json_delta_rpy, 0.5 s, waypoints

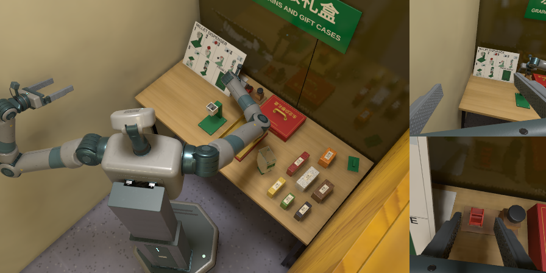R 812 -370 115, 50 -36 -79, -58 -82 0, 59. L 334 437 623, 81 -45 -37, -39 -89 24, 128. Base. Camera -546 -375 1848, 49 10 -87, 13 -99 -4

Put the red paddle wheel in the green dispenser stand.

{"right": {"position": {"x": 34.5, "y": -24.5, "z": -55.2}, "rotation": {"roll": 0.3, "pitch": -0.1, "yaw": 0.0}}, "left": {"position": {"x": 0.5, "y": -0.1, "z": -0.1}, "rotation": {"roll": 0.0, "pitch": -0.1, "yaw": 0.0}}, "base": {"forward": -0.1, "left": -0.1, "turn_left": 0.0}}
